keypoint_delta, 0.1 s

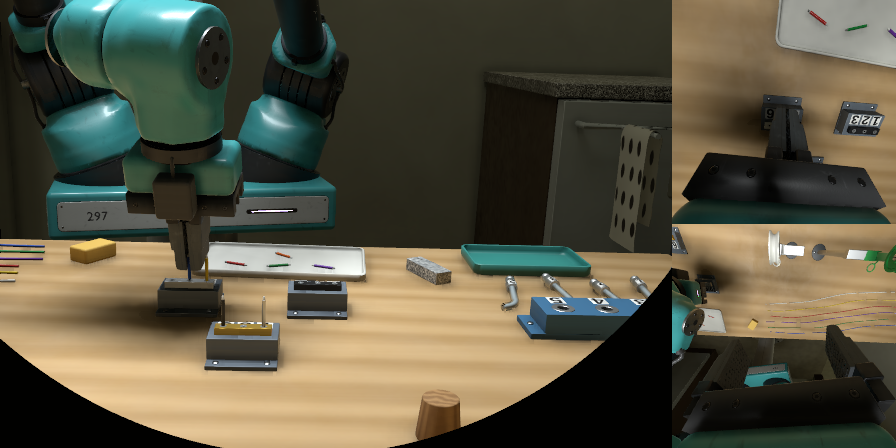R -384 -78 623, 0 100 0, -96 0 -27, 94. L -130 192 656, 2 97 26, 100 -1 -4, 2. Camera 1067, 1 24 97, 100 -3 0

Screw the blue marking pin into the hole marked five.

R500500500 L500501501493500499502500498
